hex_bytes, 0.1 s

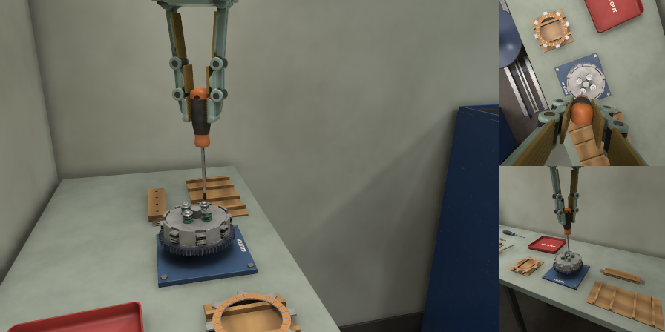R -82 119 663, 0 100 0, -97 0 24, 31. Base. Camera 395, 0 32 95, 100 0 0

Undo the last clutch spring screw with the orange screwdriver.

8008008008007FF9FDE0E800800800
